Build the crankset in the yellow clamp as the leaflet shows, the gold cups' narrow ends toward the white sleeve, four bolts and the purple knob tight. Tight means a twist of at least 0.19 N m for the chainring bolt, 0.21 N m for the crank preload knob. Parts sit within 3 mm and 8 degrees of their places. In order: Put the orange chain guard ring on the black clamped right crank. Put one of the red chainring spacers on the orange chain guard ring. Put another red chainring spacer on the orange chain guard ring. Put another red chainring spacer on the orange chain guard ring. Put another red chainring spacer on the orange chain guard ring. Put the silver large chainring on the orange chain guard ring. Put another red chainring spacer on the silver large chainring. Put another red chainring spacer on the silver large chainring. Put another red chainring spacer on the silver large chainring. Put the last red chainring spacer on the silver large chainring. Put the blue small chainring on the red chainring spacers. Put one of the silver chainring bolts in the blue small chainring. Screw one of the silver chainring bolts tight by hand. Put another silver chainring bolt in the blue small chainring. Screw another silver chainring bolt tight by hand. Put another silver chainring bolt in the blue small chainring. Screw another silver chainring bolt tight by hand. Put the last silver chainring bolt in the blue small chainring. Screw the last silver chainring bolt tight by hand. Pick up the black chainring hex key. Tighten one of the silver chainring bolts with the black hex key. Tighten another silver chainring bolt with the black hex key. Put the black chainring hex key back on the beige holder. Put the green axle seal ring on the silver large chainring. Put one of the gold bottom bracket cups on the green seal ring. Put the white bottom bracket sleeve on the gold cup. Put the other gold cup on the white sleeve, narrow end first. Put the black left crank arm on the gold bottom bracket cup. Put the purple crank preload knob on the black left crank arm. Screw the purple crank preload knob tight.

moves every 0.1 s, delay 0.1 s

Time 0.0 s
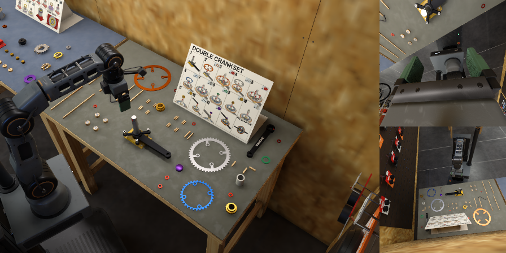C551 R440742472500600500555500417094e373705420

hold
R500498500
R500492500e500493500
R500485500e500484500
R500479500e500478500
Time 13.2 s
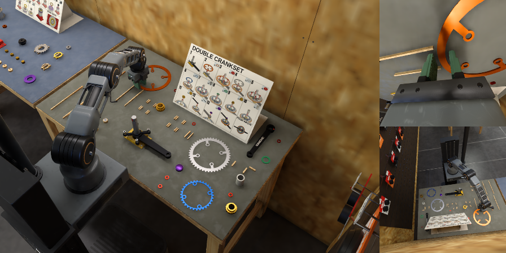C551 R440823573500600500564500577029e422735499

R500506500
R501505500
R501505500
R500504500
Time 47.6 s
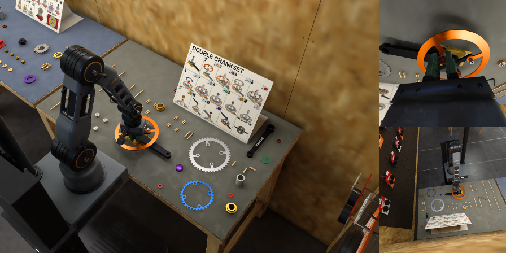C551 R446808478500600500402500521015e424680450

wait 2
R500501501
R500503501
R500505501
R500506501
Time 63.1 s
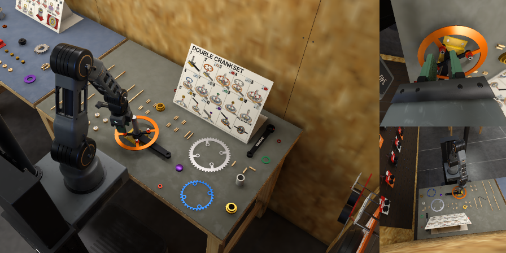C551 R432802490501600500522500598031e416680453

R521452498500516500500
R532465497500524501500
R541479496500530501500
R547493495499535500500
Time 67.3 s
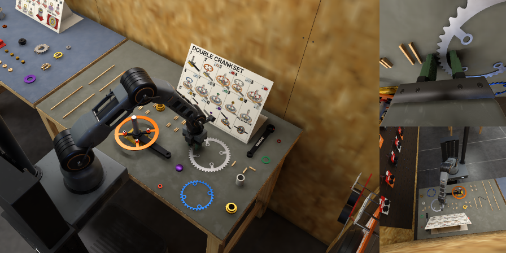C551 R508825482500600500580500440031e462708456

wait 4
R500500500500500500469
hold
hold
hold
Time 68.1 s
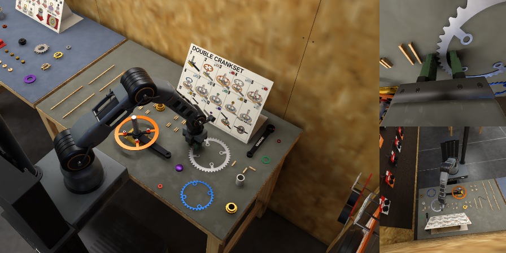C551 R508825482500600500580500439031e462708456

hold
hold
hold
hold
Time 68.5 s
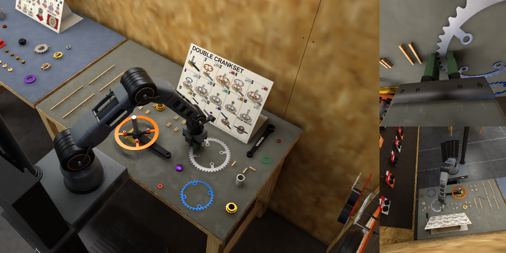C551 R508825482500600500580500439019e462708456

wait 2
R499490500
R498478500500501500500
R494464503500505500500
R488455506500511500500
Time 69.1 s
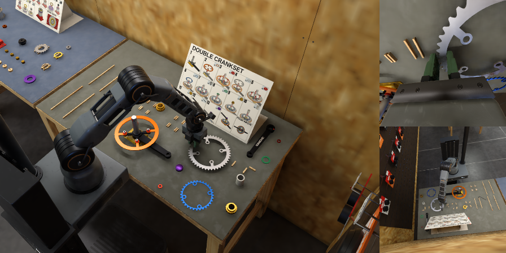C551 R508820482500600500579500438019e460705455

R480454511500519500500
R473457515500526500500
R469463518500530500500
R467466519500532501500
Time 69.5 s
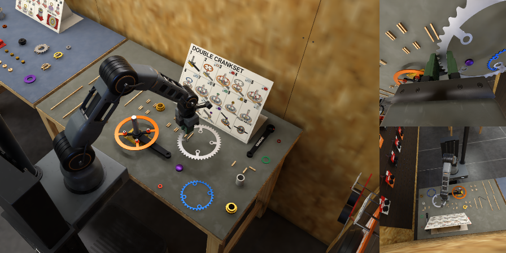C551 R497799488501600500552500414019e445691452

R465470519500533501500
R464471520500534500500
R464473521500534500500
R464474521500534501500
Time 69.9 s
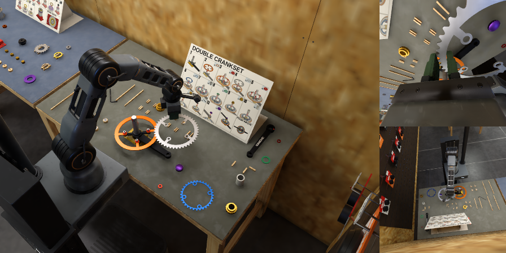C551 R484788495501600500511500401019e436685451

R463479521501535501500
R463486520501535501500
R467499519500532500500
R473513516500527500500
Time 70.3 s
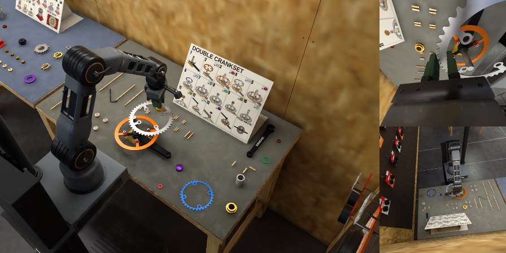C551 R469780504500600501462501408019e426681449

R481531512500519501500
R487544508500513501500
R494550504
R498546502500502500500
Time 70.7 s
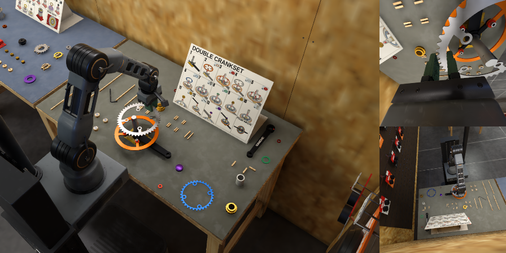C551 R461797508500600500439500421019e428686459

R500533501
R500521500
R500510500
hold
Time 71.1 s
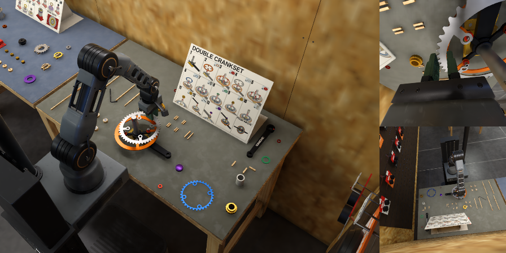C551 R461807508500600500439500421019e431690464

hold
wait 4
R499500499
R497501499
R495502499
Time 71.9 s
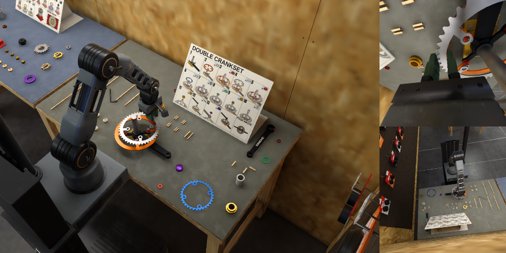C551 R461808508500600500439500421019e432690465

R494502499
R494502499
R494502499
R495502499
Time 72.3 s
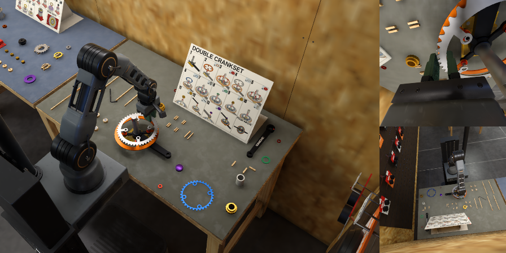C551 R458809508500600500439500421019e431690465

R495502499
R497503500
R499504500
R500505500
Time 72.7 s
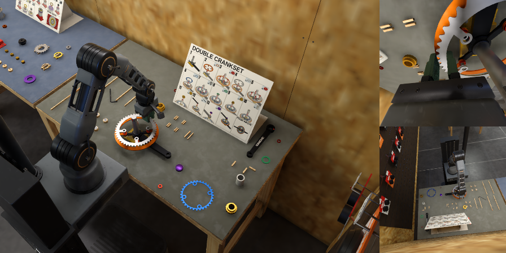C551 R457810508500600500439500421019e430690466

R500505500
R500504500
R500504500
R500504500
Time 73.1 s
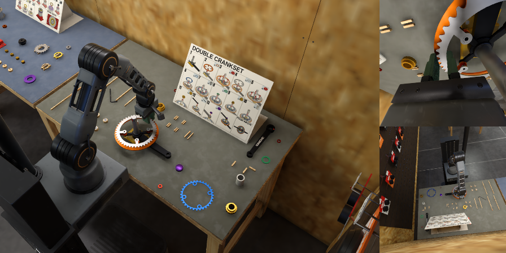C551 R457812508500600500439500421019e431691467

R500504500
hold
R500501500
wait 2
R500501500501500500510
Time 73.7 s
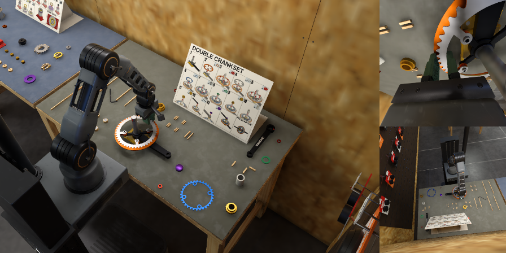C551 R457813508500600500439500421019e432692468

R500501500501500500508
hold
hold
hold
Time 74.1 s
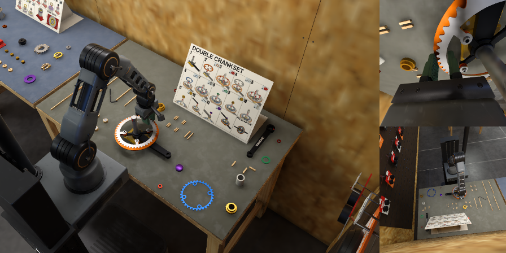C551 R457813508500600500439500421028e432692468

hold
hold
hold
R500490500
R500481498
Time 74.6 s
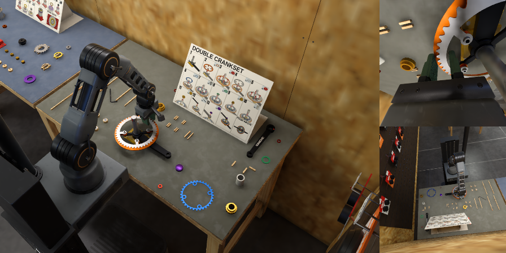C551 R457812508500600500439500421027e431691467

R502477489501499501500
R504479479502497503500
R507482464504495506500
R508487451505493508500
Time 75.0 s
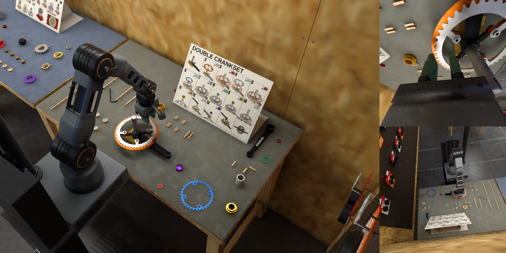C551 R458803499495600504442500418027e429685457

R509493444505492509500
R510497442505492509500
R510498442505492509500
R510498441505492509500
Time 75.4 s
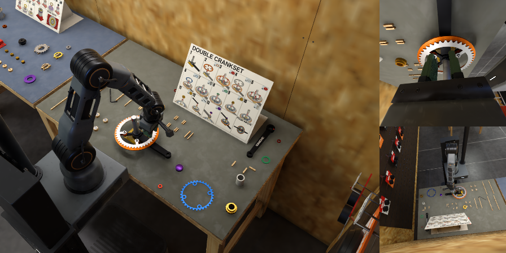C551 R463801475482598511452501412027e432681443

R510499441504492510500
R510499441503492510500
R510502441503492510500
R510506442503492510500
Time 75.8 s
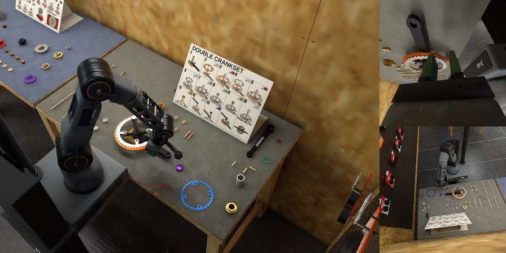C551 R466800454469594514460501408027e437681435

R509514449502493509500
R507522458501494507500
R505530473500496505500
R503533486500498503500
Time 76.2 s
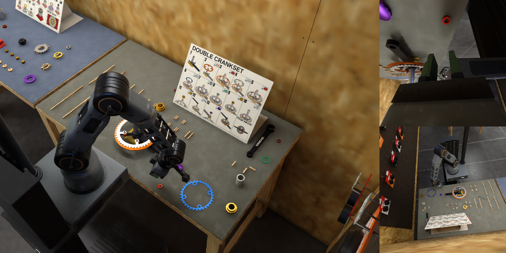C551 R469807434457589515469501405027e448686426

R502529495
R501520498
R500510499
hold
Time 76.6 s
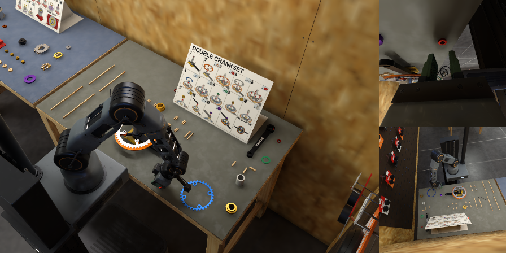C551 R470817432455588514470500405027e458694425

hold
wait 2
R500502500
R499504499
R499505498
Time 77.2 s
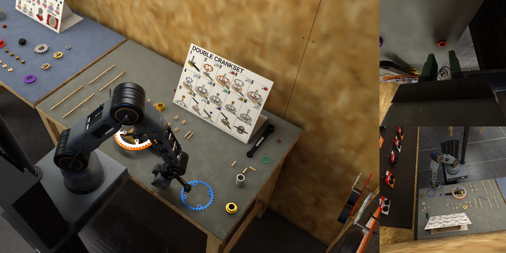C551 R470818432455588514470500405027e459695425

R499505498
R499505498
R500505499
R500505500
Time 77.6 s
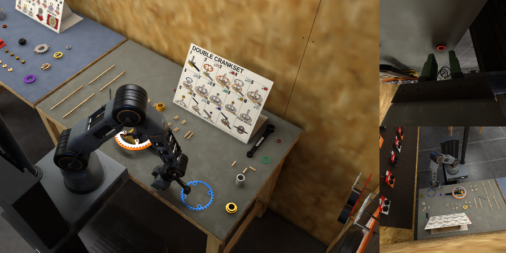C551 R469820431455588514470500405027e461697424

R500505500
R500505500
R500505500
R501506500
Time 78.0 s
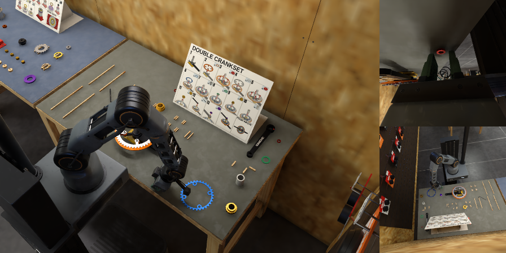C551 R469822431455588514470500405027e462698424

R501506500
R500500500
hold
hold
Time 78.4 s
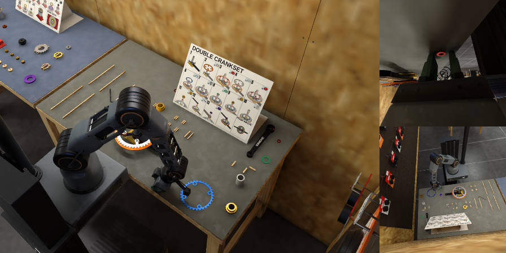C551 R469823431455588514470500405027e462698424

hold
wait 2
R500500500500500500473
hold
hold
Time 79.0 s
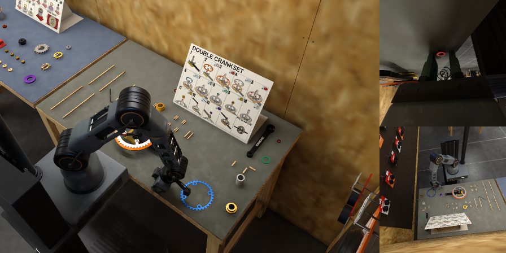C551 R469823431455588514470500405024e462698424

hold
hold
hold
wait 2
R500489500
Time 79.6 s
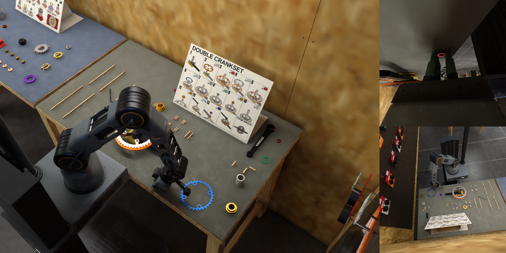C551 R469823431455588514470500405014e463698424

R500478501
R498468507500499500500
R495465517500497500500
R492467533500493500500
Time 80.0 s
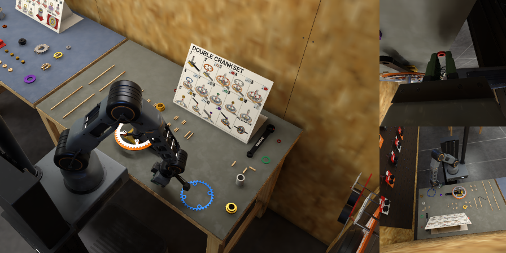C551 R469811434455589513472500404015e453690426

R488474548500490500500
R486483558500488500500
R485490561500488501500
R485494563501488501500
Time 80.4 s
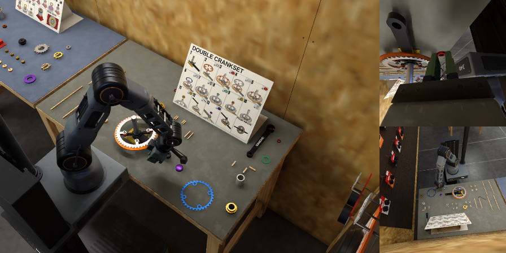C551 R464803453454589506486499401015e446686435

R486496564501488501500
R485497563501488500500
R486498559501488500500
R488501550501490500500
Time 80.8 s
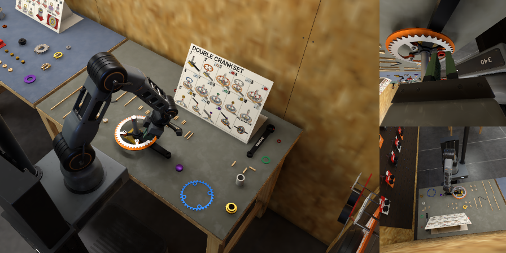C551 R458801479454589498503499400014e441687449

R491505539501493501500
R495510523501496501500
R498513510501498500500
R500509503
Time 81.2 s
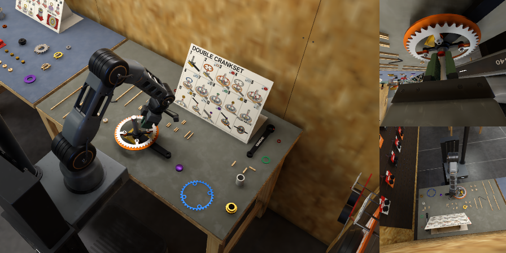C551 R454805493454588494513500401014e441692460

R500504501500500500500
hold
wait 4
R500501500
R500503499
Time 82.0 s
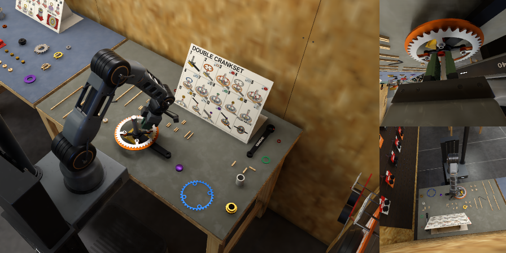C551 R454806493454588494513500401014e441693461

R500505499
R500506500
R500506500
R500505500
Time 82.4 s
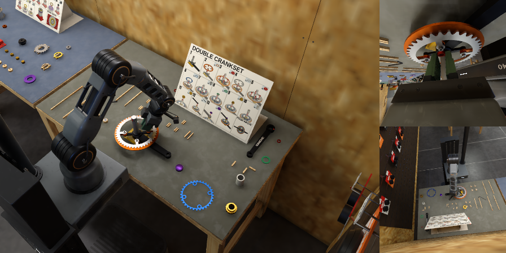C551 R454808493454588494513500401014e442694462

R500504500
R501504500
R500504500
R500504500
